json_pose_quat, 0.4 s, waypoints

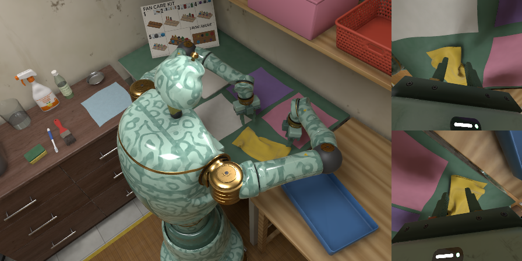R 498 -114 84, -11 9 -99, -69 -72 1, 40. L 443 80 83, -5 -15 -99, 94 -35 1, 41. Base. Camera -164 -615 1237, 27 56 -79, 80 -59 -14
{"right": {"position": [0.498, -0.114, 0.084], "rotation": [0.024, -0.926, 0.370, 0.067], "gripper": 0.040}, "left": {"position": [0.443, 0.080, 0.083], "rotation": [0.047, 0.820, 0.566, -0.063], "gripper": 0.041}, "base": [0.000, 0.000, 0.000]}

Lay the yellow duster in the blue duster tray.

{"right": {"position": [0.504, -0.114, 0.068], "rotation": [0.037, -0.833, 0.549, 0.062]}, "left": {"position": [0.449, 0.082, 0.068], "rotation": [0.057, 0.688, 0.721, -0.054], "gripper": 0.038}}
